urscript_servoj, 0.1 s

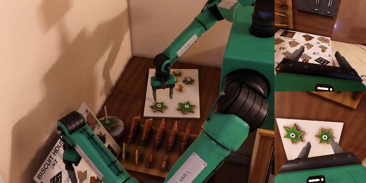R joints 54 57 -93 103 -119 62 -64, 470 -327 78, 0 1 -100, 89 45 1, 69. L joints 34 34 -24 99 46 -115 28, 584 325 272, 0 0 -100, 0 100 0, 110. Torso joints 846. Base. Camera 60 1071 1329, 28 -72 -64, -95 -32 -6
servoj([0.9406, 1.0034, -1.6317, 1.7918, -2.0773, 1.0792, -1.1133]) # right
rq_move(94) # right
servoj([0.5878, 0.6020, -0.4144, 1.7323, 0.8075, -2.0076, 0.4806]) # left
rq_move(0) # left
set_torso([0.846])
set_base([0.000, 0.000, 0.0000])

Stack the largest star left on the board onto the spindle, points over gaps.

servoj([0.8987, 1.1149, -1.6572, 1.8853, -2.1244, 1.0274, -1.1714]) # right
set_base([0.000, 0.000, 0.0003])
